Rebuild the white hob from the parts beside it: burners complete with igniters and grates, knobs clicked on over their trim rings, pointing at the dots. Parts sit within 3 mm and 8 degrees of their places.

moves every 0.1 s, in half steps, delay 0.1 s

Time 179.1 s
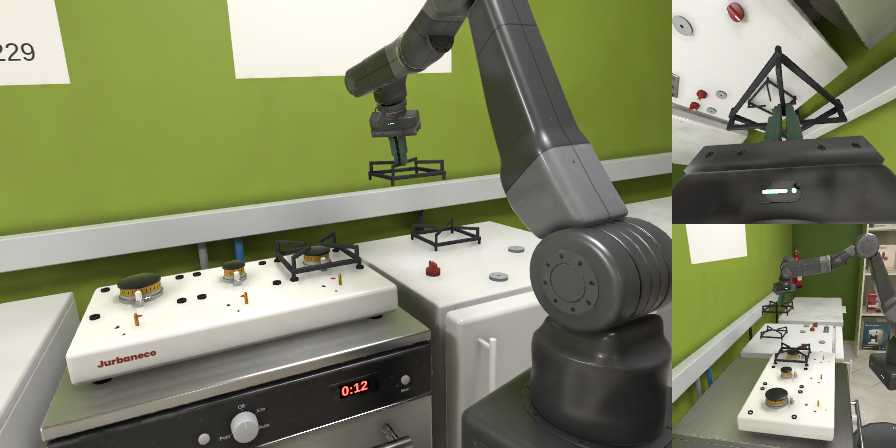C513 R532525520516593533410500544006e550451415

R394480419
R394484419500498500500
R396486419
R396490419
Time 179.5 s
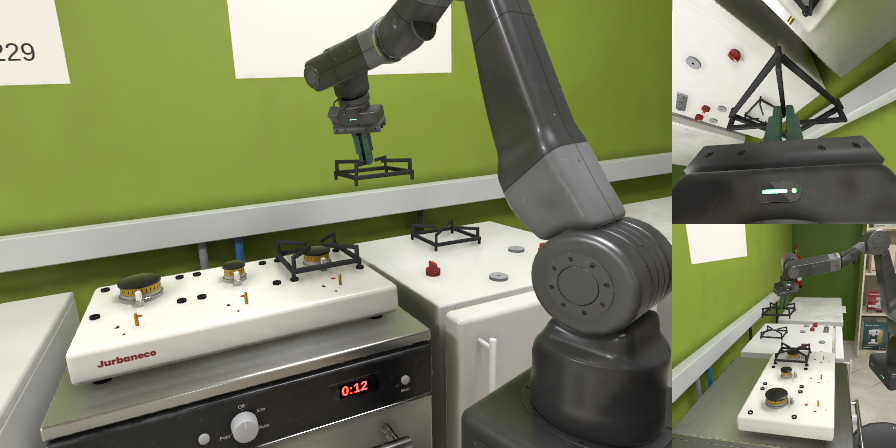C513 R509522503516593532410500544006e544448406

R394494419
R394498419500498500500
R394502419
R396506419
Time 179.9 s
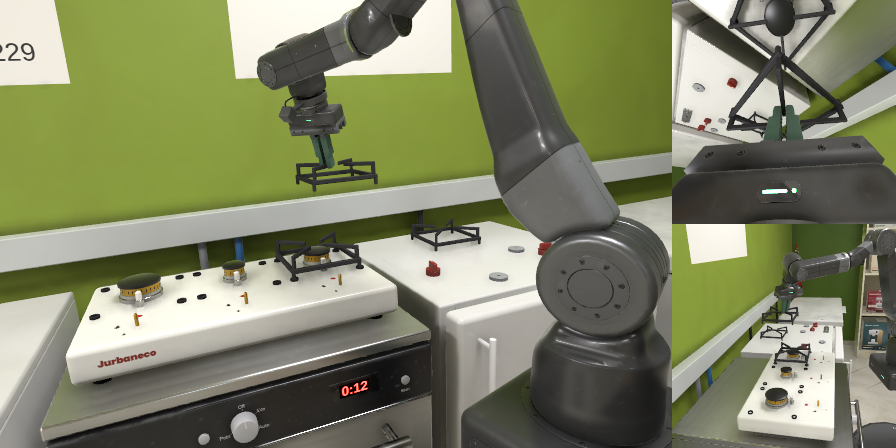C513 R487522486516593532410500543006e537449400

R397512421501498502500
R397520421
R399526422500498500500
R402536423502498499500
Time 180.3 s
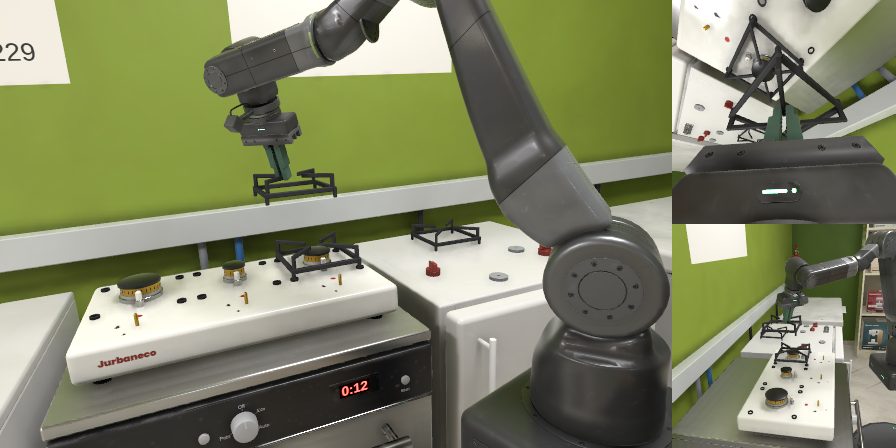C513 R464526470515593532409500542006e527452396

R405546426
R410562431500498500500
R421576438
R440588453
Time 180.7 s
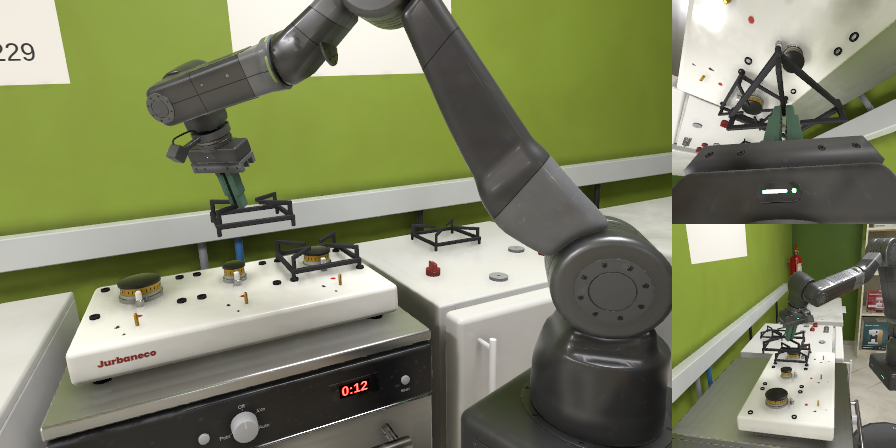C513 R445540455515593533409500541006e513459392

R461588468
R482572482
R494550493
R501524498
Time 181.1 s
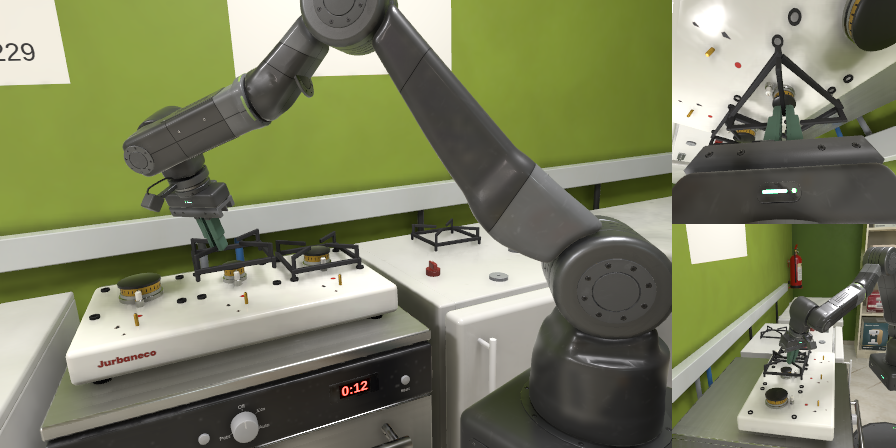C513 R439556451515593533409500541006e505465392

hold
hold
R502494501
hold
